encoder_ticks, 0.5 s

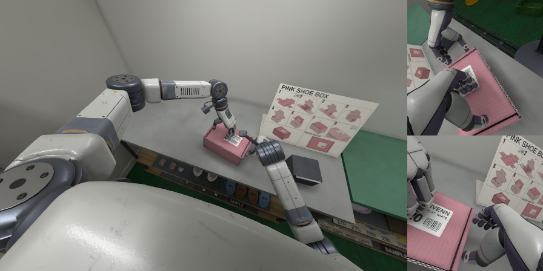R joints 14 16 -37 116 -4 -88 61, 495 -80 954, 7 20 -98, 95 -30 0, 62, tips 15 8 124, 21 85 126, 4 85 126, -13 85 122, -28 87 109. L joints 75 30 -92 81 102 -67 -55, 522 85 977, -4 22 -97, 22 95 21, 60, tips 15 -9 124, 21 -84 125, 4 -85 125, -12 -85 121, -27 -87 109. Torso joints 833. Base. Head 21 56. Camera 115 25 1533, 53 20 -82, 35 -94 0
2209,2231,1624,3368,2003,1050,2747,62,15,8,124,21,85,126,4,85,126,-13,85,122,-28,87,109,2896,2387,1007,2973,3205,1280,1421,60,15,-9,124,21,-84,125,4,-85,125,-12,-85,121,-27,-87,109,833,0,0,2048,2282,2681

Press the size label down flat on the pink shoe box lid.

2208,2233,1626,3367,2005,1053,2746,62,15,8,124,21,85,126,4,85,126,-13,85,122,-28,87,109,2870,2356,1015,2966,3229,1319,1412,60,15,-10,124,21,-84,125,4,-85,126,-12,-84,121,-27,-87,110,834,0,0,2048,2282,2681
